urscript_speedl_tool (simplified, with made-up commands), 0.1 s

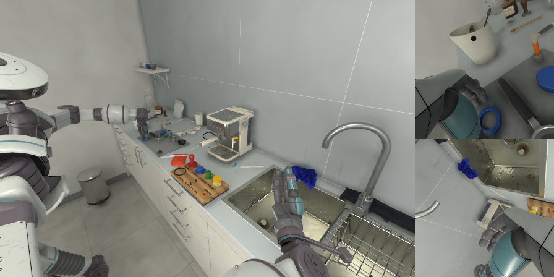R 220 372 466, 10 -70 70, 3 71 70, 36, tips 21 30 153, 34 86 155, 9 86 155. L -557 662 1400, 0 100 0, 62 0 -79, 69, tips 21 -14 153, 34 -103 155, 9 -103 155. Base. Camera 696, -2 45 89, 100 5 0

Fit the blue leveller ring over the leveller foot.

right: speedl(in_tool([0.000, 0.000, 0.000, 0.00, 0.00, 0.00]), a=5)
right: rq_move(178)
right: set_thumb([0.000, 0.000, 0.000])
right: set_index([0.000, 0.000, 0.000])
right: set_middle([0.000, 0.000, 0.000])
left: speedl(in_tool([-0.003, 0.009, 0.030, 0.00, 0.00, 0.00]), a=5)
left: rq_move(124)
left: set_thumb([0.000, 0.000, 0.000])
left: set_index([0.000, 0.018, 0.000])
left: set_middle([0.000, 0.010, 0.000])
set_base([0.000, 0.000, 0.00])
